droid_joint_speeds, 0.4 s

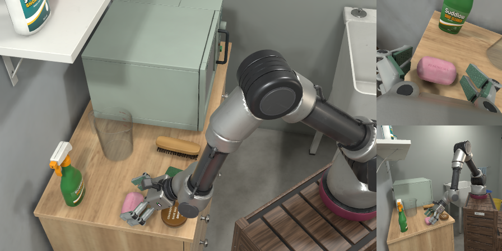R joints -68 42 120 30 -37 170, 614 446 31, 55 58 -60, 72 -70 -1, 112. Camera -67 714 1092, 57 -39 -72, -57 -82 0

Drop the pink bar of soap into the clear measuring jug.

[0.00, 0.01, -0.01, 0.03, 0.00, -0.04, 0.00]
